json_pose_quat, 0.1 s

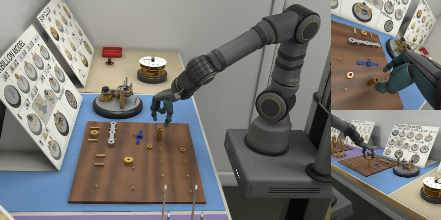R 427 82 927, 6 6 -100, 66 -75 0, 19, tips 12 17 105, 12 61 105, 6 37 62. Base. Camera 509 1034 1477, -9 -88 -47, -100 6 6
{"arm": {"position": [0.427, 0.082, 0.927], "rotation": [0.016, -0.935, -0.353, -0.040], "gripper": 0.019, "thumb": [0.012, 0.017, 0.105], "index": [0.012, 0.061, 0.105], "middle": [0.006, 0.037, 0.062]}, "base": [0.000, 0.000, 0.000]}

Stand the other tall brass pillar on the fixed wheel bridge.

{"arm": {"position": [0.428, 0.082, 0.906], "gripper": 0.013, "thumb": [0.012, 0.022, 0.105], "index": [0.012, 0.055, 0.105], "middle": [0.005, 0.037, 0.062]}}
